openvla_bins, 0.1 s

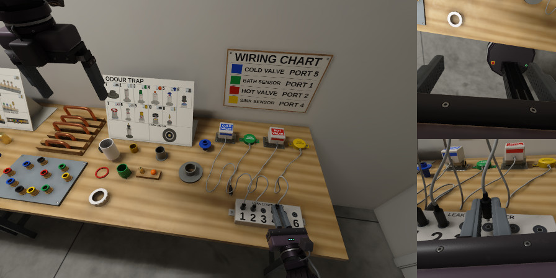R 231 236 644, -4 -65 76, 100 -3 3, 12. L -277 -97 395, 0 67 74, 100 5 -4, 110. Base. Camera 716, 0 -67 -74

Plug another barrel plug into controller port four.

127 131 130 128 128 128 0 128 128 128 128 128 128 255 128 128 128
